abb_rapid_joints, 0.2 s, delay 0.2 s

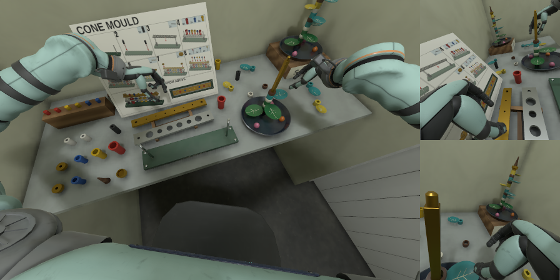R joints 60 70 -39 117 69 -78 115, 589 -212 140, 24 44 -86, 92 -38 6, 21, tips 12 16 104, 12 62 105, 5 36 62. L joints 49 80 -29 114 114 -63 41, 502 222 130, -18 -38 -91, -91 42 0, 21, tips 13 -16 105, 13 -62 105, 5 -37 62. Torso joints 170. Base. Camera 180 10 465, 45 8 -89, 12 -99 -3
T_ROB_R: MoveAbsJ [59.9,70.4,-38.6,116.8,69.5,-78.2,114.9], vmax, fine, tool0;
T_ROB_R: g_MoveTo 20.6;
T_ROB_R: Set_thumb [12.1,16.2,104.4];
T_ROB_R: Set_index [12.4,62.4,105.4];
T_ROB_R: Set_middle [5.5,36.4,61.8];
T_ROB_L: MoveAbsJ [49.0,80.1,-29.0,113.7,113.8,-63.4,40.8], vmax, fine, tool0;
T_ROB_L: g_MoveTo 20.8;
T_ROB_L: Set_thumb [12.5,-16.2,104.8];
T_ROB_L: Set_index [13.0,-62.3,105.3];
T_ROB_L: Set_middle [5.4,-36.8,62.4];
Set_torso [170.0];
Set_base [0.0,0.0,0.0];

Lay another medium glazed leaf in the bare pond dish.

T_ROB_R: MoveAbsJ [56.6,70.0,-36.5,97.9,68.1,-65.9,103.2], vmax, fine, tool0;
T_ROB_R: g_MoveTo 20.8;
T_ROB_R: Set_thumb [12.2,15.9,104.5];
T_ROB_R: Set_index [12.4,61.4,105.3];
T_ROB_R: Set_middle [5.5,36.4,62.0];
T_ROB_L: g_MoveTo 20.6;
T_ROB_L: Set_thumb [12.5,-16.4,104.8];
T_ROB_L: Set_index [13.0,-62.2,105.3];
T_ROB_L: Set_middle [5.4,-36.6,61.9];
Set_base [0.0,0.1,0.0];
